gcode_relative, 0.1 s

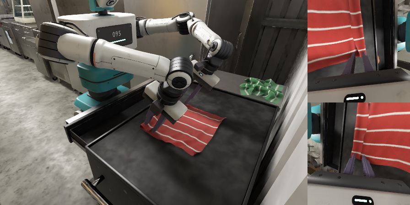R 484 -169 994, -43 10 -90, 90 0 -43, 27. L 485 57 995, -42 -10 -90, -90 0 43, 26. Base. Camera 780 -538 1382, -52 67 -53, 79 61 0

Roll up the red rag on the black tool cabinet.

T1 G91 G1 X1.6 Y0.2 Z5.2 A0.0 B-2.9 C0.1 S28.5
T2 G91 G1 X1.8 Y0.1 Z5.0 A0.1 B-2.9 C-0.1 S27.9
